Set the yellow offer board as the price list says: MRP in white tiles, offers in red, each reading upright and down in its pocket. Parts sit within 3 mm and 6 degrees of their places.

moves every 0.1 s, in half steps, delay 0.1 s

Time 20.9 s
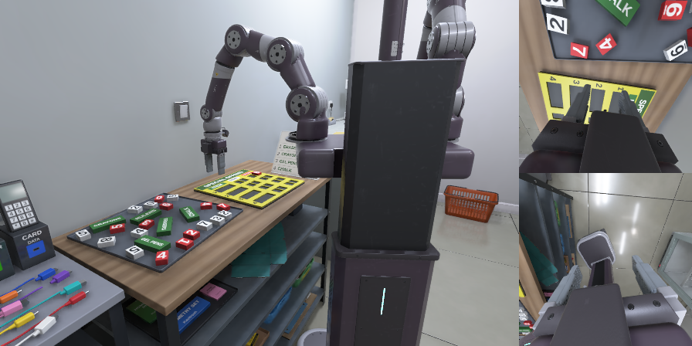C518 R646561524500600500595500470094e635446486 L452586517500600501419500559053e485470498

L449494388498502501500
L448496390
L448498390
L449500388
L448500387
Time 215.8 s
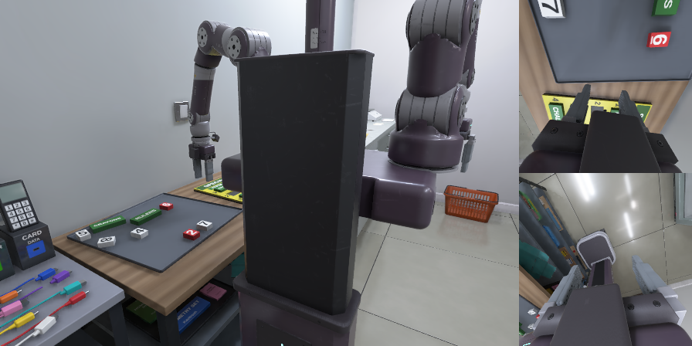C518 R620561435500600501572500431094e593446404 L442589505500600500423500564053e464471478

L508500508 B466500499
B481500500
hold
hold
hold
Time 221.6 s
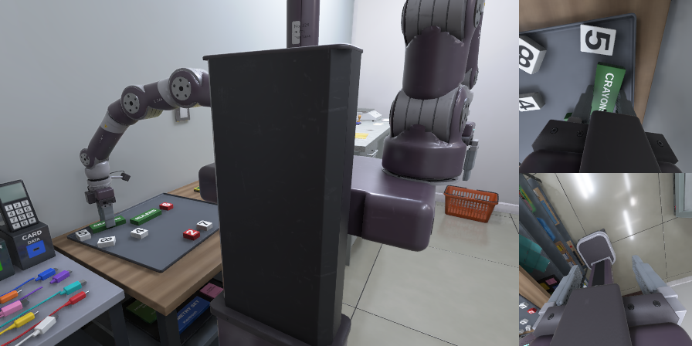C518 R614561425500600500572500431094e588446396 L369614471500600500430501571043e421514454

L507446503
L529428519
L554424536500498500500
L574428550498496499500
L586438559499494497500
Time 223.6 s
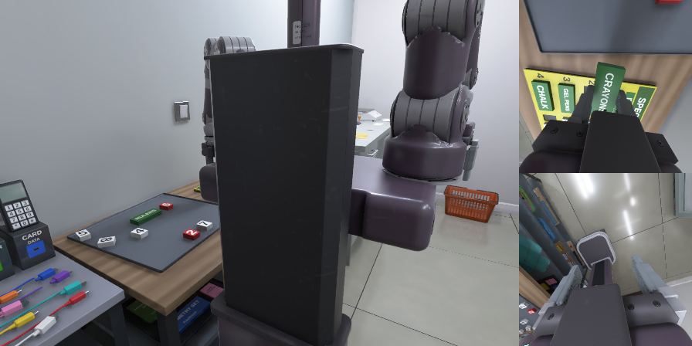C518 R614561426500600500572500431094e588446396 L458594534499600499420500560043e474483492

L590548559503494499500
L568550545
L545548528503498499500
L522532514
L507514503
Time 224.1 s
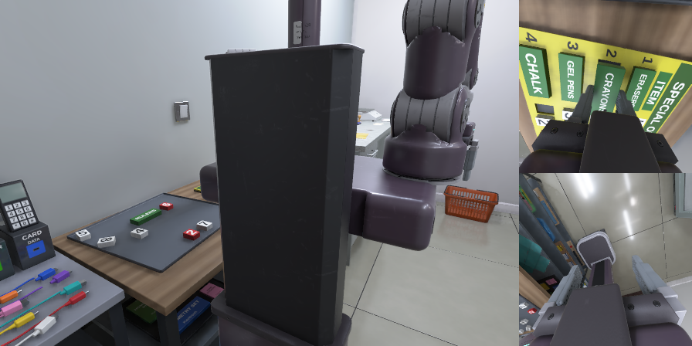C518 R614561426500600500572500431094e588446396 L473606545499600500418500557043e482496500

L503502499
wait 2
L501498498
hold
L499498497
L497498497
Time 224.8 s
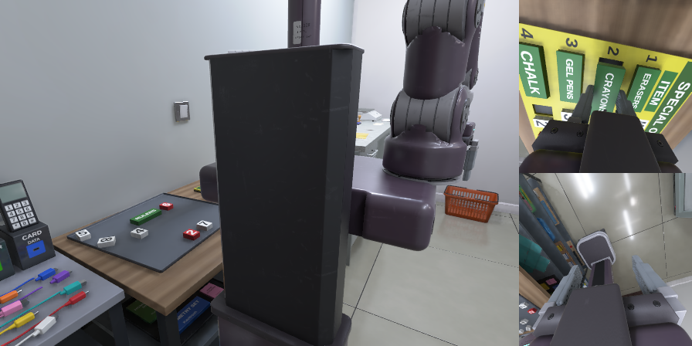C518 R614561426500600500572500431094e588446396 L474607545499600500418499557043e482497500

hold
hold
L502496496
hold
hold
hold
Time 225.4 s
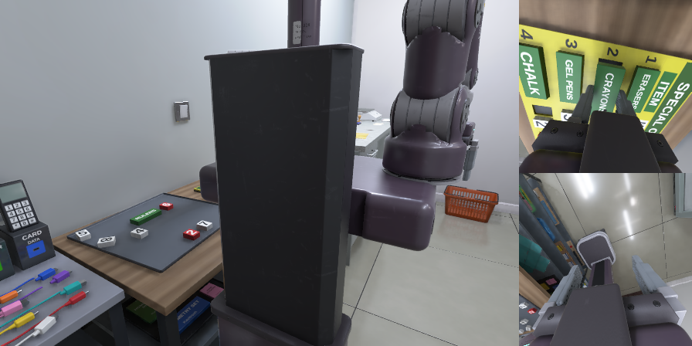C518 R614561426500600500572500431094e588446396 L473607545499600500418499557043e482497500

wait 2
L499500497
L499502497
L500506496500498500500
L500508496
L501508498
L501508498
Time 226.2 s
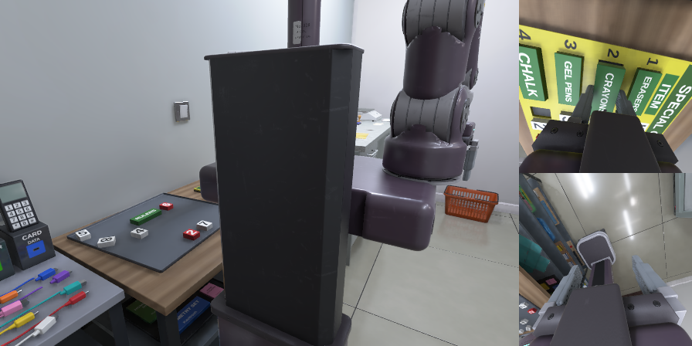C518 R614561426500600500572500431094e588446396 L473609544499600500418500557043e482499501

L501508498
L501508498
L501508498
L499508497
L499508497
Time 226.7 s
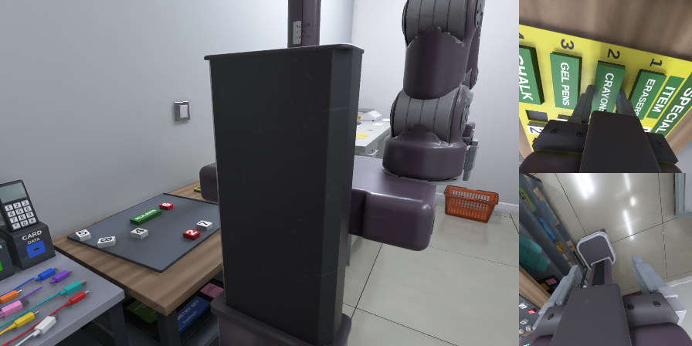C518 R614561426500600500572500431094e588446396 L473612545499600500418500557043e482501501

L502508496
L502508496
L501496498
hold
hold
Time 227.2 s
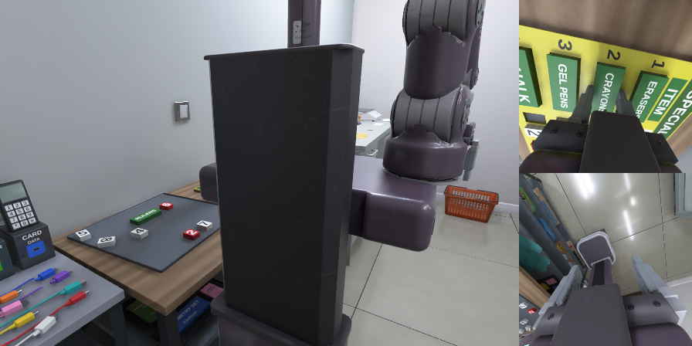C518 R614561425500600500572500431094e588446396 L473613545499600500418499557043e482502501

hold
hold
hold
L502498496500500500510
hold
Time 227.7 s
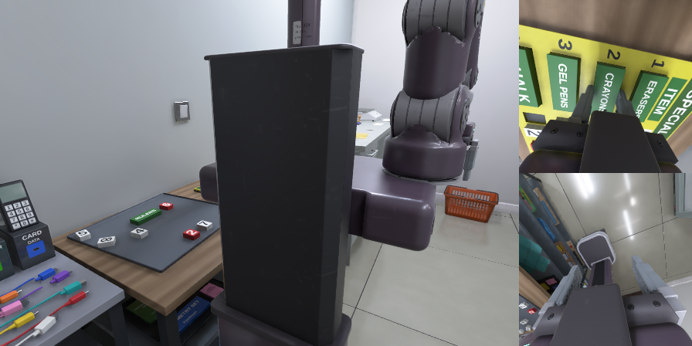C518 R614561426500600500572500431094e588446396 L473613545499600500418500557045e482502501

hold
hold
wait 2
L497472497
L491446492501502498500
L469438471
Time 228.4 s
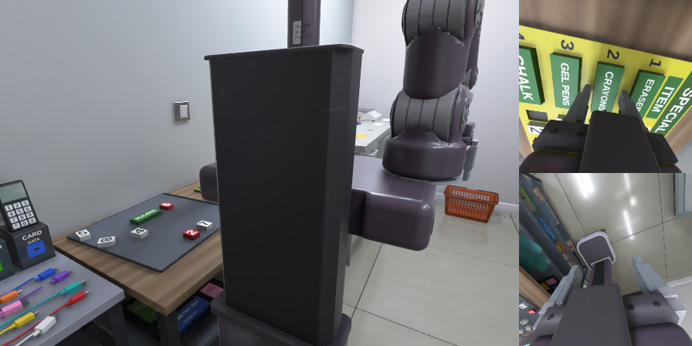C518 R614561426500600500572500431094e588446396 L472608544500600500418500557053e481497500

L443442449
L424454434500502500500
L412464427
L406474425500504500500
L407480423
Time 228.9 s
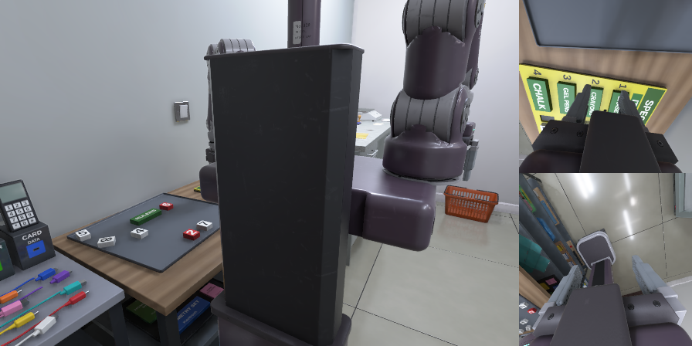C518 R614561425500600500572500431094e588446396 L452596527501600501419500559053e469483489

L408484421497502501500
L406488420497502501500
L406490420497504501500
L405490422
L405492422499502502500
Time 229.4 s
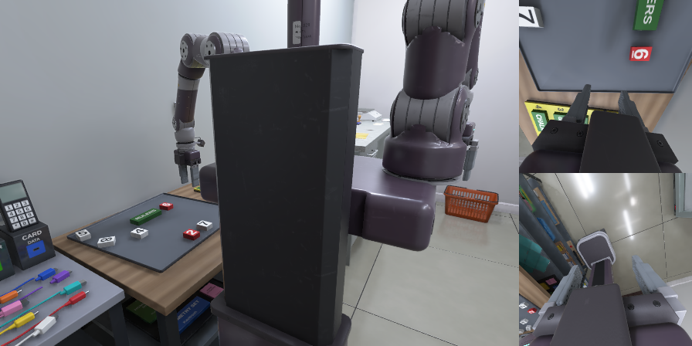C518 R614561425500600500572500431094e588446396 L426593507501600501421500561053e453479476

L406496420499502502500
L406496420499502502500
L405496422499504502500
L405498422
L405502422499502502500
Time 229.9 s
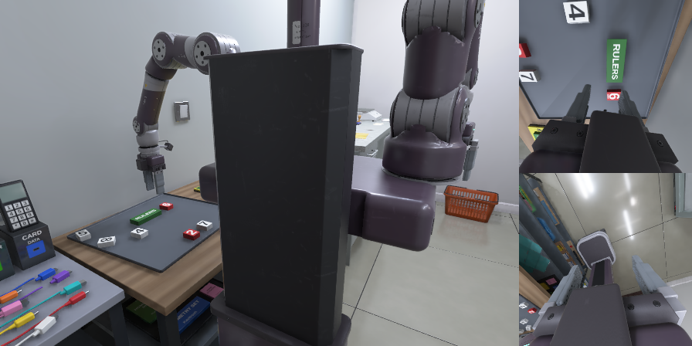C518 R614561425500600500572500431094e588446396 L401593486501600501422500563053e439482463

L405502422499502502500
L407504423499504502500
L407508423
L405510422499502502500
L407518423499502502500
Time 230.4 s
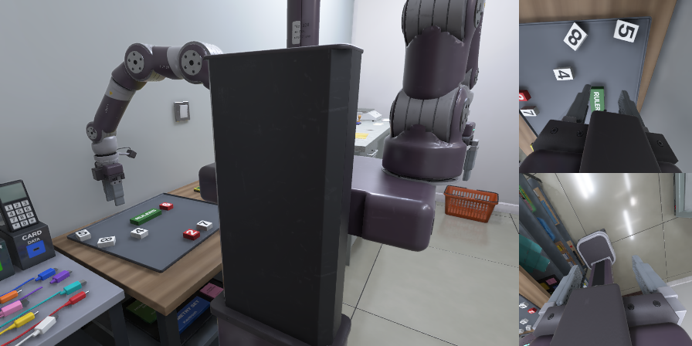C518 R614561425500600500572500431094e588446396 L375594465501600501424500565053e425492450

L414528428499504502500
L433536443
L458540462
L477530482
L494516493
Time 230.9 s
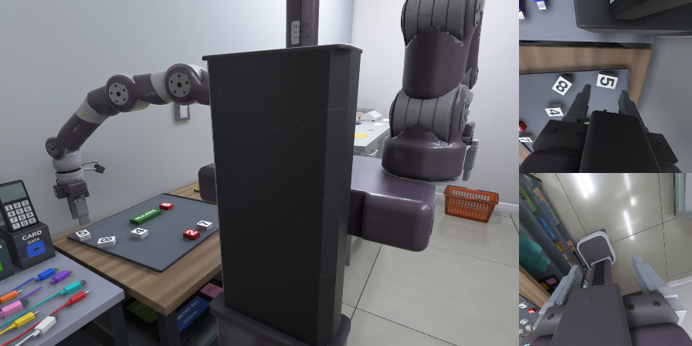C518 R614561425500600500572500431094e588446396 L359603452501600501425500566053e417509442

hold
hold
hold
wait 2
L502498501
L504498502
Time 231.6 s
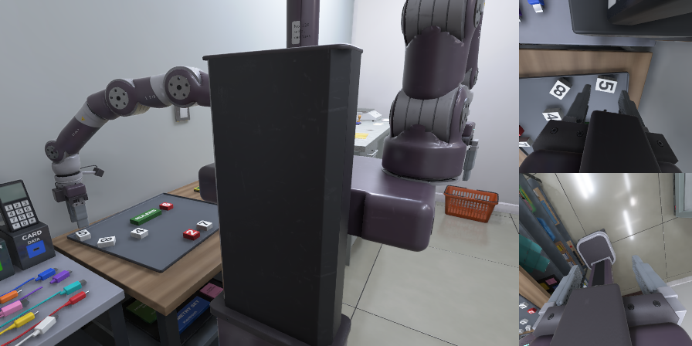C518 R614561425500600500572500431094e588446396 L359604451500600501425500566053e417510442

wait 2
L502498501
hold
L502500501
L502518501500502500500
L501536503
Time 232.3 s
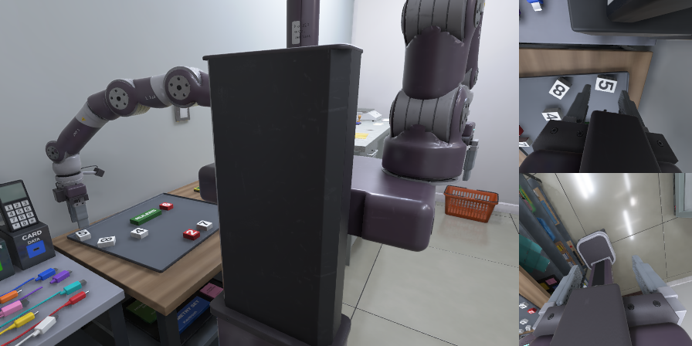C518 R614561425500600500572500431094e588446396 L359606452501600501425500566053e417512443

L501542503499502502500
L502534501
L503520499
L500508500500500500500
L502502501
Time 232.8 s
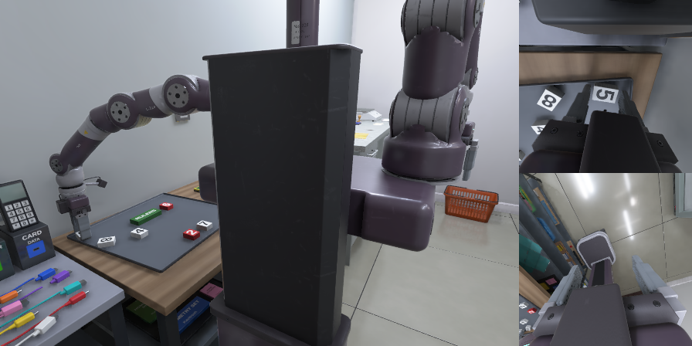C518 R614561425500600500572500431094e588446396 L359614452500600500426500567053e417519443

hold
hold
L503498499500500500479
hold
hold
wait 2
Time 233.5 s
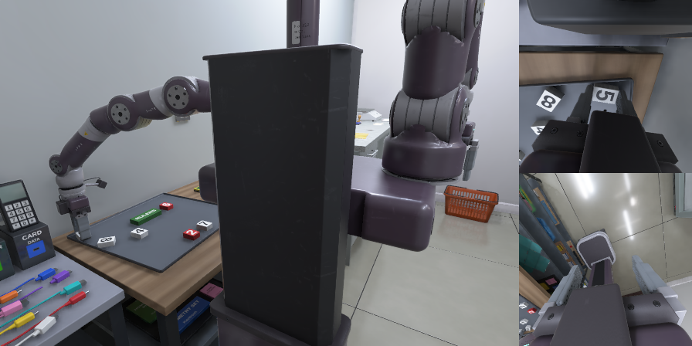C518 R614561425500600500572500431094e588446396 L359614452501600500426500567042e417519443

hold
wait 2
L502472501
L507444503499500502500
L527426514
L552422527500498500500
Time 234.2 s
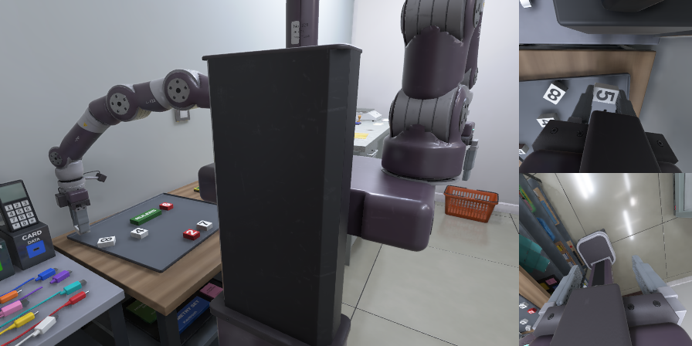C518 R614561425500600500572500431094e588446396 L361605453499600500426499567042e418508444

L578434542
L596452555499498497500
L603468560499498497500
L606476561501498498500
L607482559501498498500
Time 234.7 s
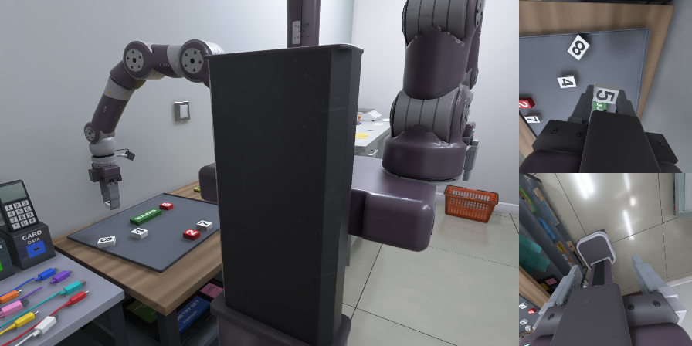C518 R614561425500600500572500431094e588446396 L385593468498600500425499566042e431485452

L609486560501498498500
L609492560501496498500
L609494560
L609494560502498496500
L608496562
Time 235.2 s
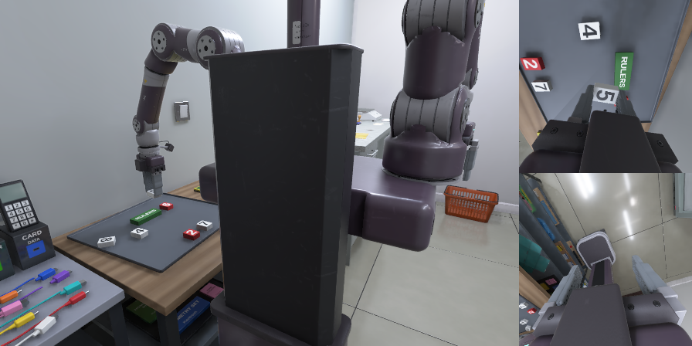C518 R614561425500600500572500431094e588446396 L414591484499600500423499564042e446475463

L607498559501498498500
L607500559
L609500560501498498500
L609500560501496498500
L609502560
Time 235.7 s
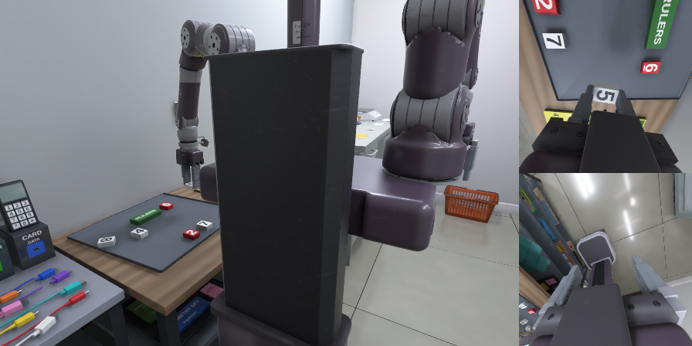C518 R614561425500600500572500431094e588446396 L442591501499600500421499562042e463472474

L607502559501498498500
L607502559501498498500
L609504560501498498500
L609506560502498496500
L607506559502498496500
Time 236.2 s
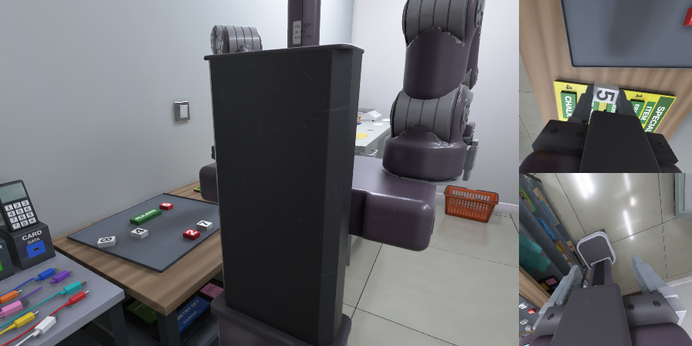C518 R614561426500600500572500431094e588446396 L471592518499600500420499560042e481475485

L607508559501498498500
L607510559501498498500
L607512559
L605516559501498498500
L605526559503496499500
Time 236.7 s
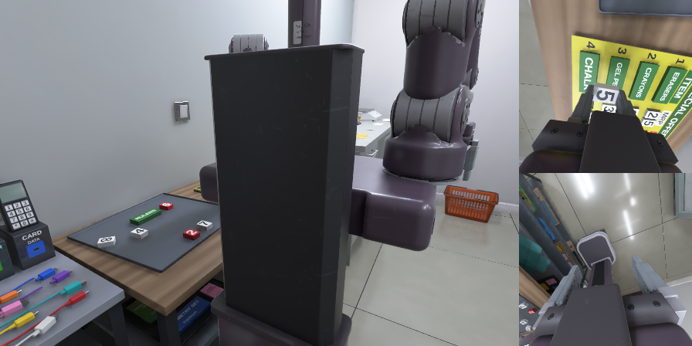C518 R614561426500600500572500431094e588446396 L499596535499600499419500559042e498483494

L599534554
L575542539
L548544525
L523532512
L507514503501500498500
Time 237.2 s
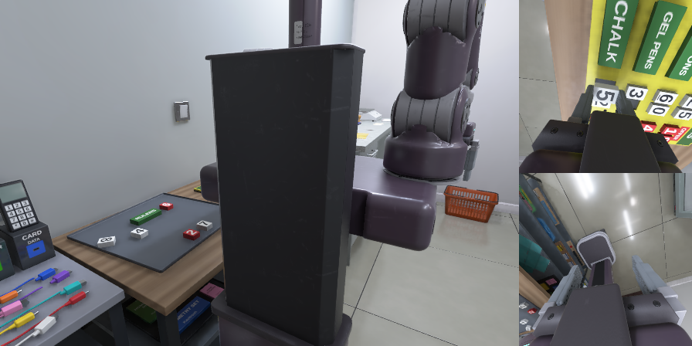C518 R615561426500600500572500431094e588446396 L516606545499600500418499557042e508496499

L501504498
hold
hold
hold
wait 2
L497496497
